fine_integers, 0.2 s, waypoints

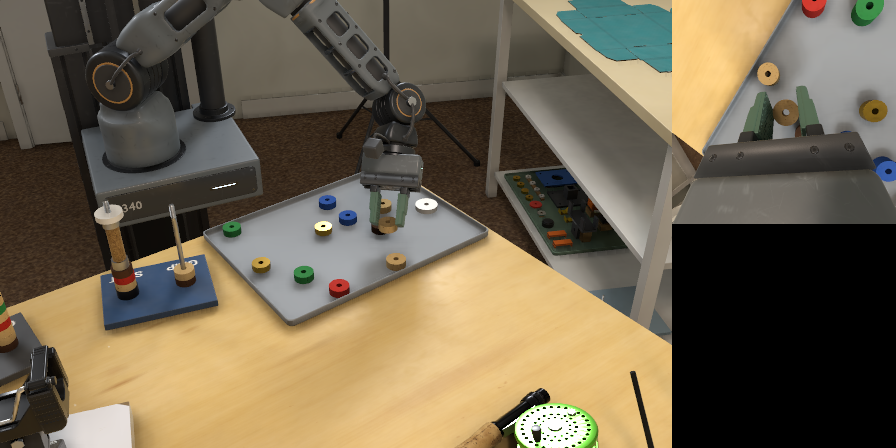R 451 334 61, 54 -36 -76, -56 -83 -1, 31. Base. Camera 1396 -92 729, -79 28 -55, 36 93 -4
45094,33439,6056,26559,-8141,9777,3095,0,0,0

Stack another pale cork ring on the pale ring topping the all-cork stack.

44580,29348,9056,26576,-7954,9841,2567,4,0,-2
